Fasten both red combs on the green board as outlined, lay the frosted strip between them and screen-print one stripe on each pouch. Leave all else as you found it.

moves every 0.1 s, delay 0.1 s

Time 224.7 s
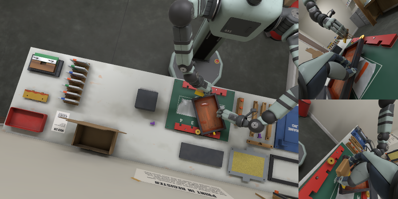C581 R574745304503600498595496470044t513510604i517567605m504567605r490558601e528646352 L603759271480597513588524458002t522469604i518449606m504458603r490461601e673684301

hold
hold
L498499499499503502500
L499500498499505503500
L500501497498509504500
L501502496498513504500
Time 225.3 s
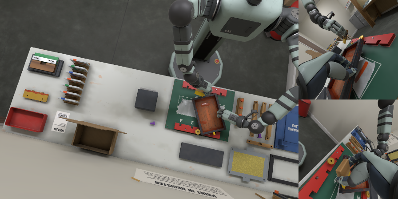C581 R574745304503600498595496470044t513510604i517567605m504567605r490558601e528646351 L603759271478597513585525454002t522469604i518449606m504458603r490461601e672685301

L502503495498516505500
L502503496498517506500
L502502497499517506500
L502502498499515505500
L502502499499512504500m500501500
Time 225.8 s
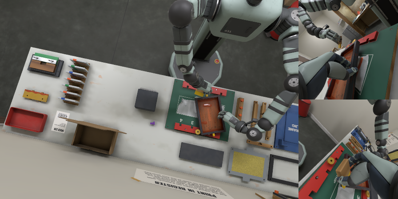C581 R574745304503600498595496470044t513510604i517567605m504567605r490558601e528646352 L606762268475595518568531433001t524468604i517449606m504460602r490461601e665696300

L501501500499509504500
L500503502499506503500
L498506503
L495505502
L492502502
